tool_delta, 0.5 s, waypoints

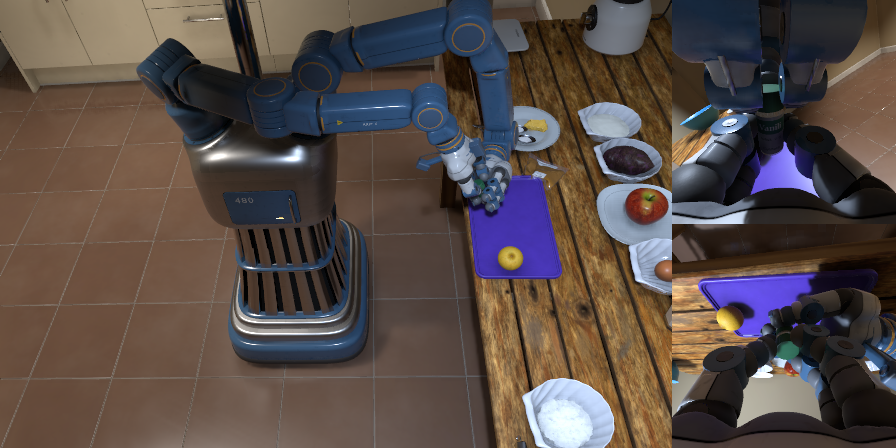R 216 896 850, 46 88 -9, 19 0 98, 12, tips 0 -18 116, 16 15 117, -16 19 117. L 230 944 849, -39 -3 -92, -84 41 35, 5, tips 0 4 116, 12 -24 124, -16 -24 124. Camera 1035, -7 76 64, 100 9 0

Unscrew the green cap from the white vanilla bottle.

R500500500500500500509t500495499i499505500m500504500 L500500501500500500495t500469465i499522491m511535481
